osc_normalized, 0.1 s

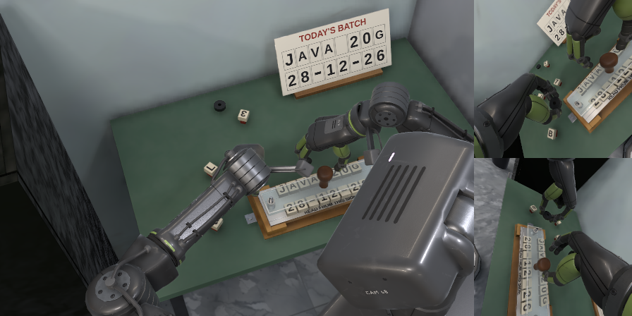R 358 -296 119, 1 -2 -100, 85 53 0, 46, tips 15 16 124, 23 78 126, 6 77 126, -10 41 64, -22 40 58. L 438 -173 111, 1 0 -100, -71 71 0, 22, tips 15 -27 125, 24 -64 126, 6 -63 126, -10 -42 56, -22 -41 51. Base. Camera -29 304 1130, 43 -40 -81, -73 -68 -5

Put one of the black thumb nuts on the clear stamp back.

[0.115, -0.011, 0.006, 0.001, 0.000, -0.051, 0.19, 0.000, 0.000, 0.000, 0.000, 0.000, 0.000, 0.000, 0.000, 0.000, 0.000, 0.000, 0.000, 0.000, 0.000, 0.000, -0.053, -0.031, -0.006, 0.000, 0.000, 0.010, 0.85, 0.000, 0.000, 0.000, 0.000, 0.000, 0.000, 0.000, 0.000, 0.000, 0.000, 0.000, 0.000, 0.000, 0.000, 0.000, 0.000, 0.000, 0.000]
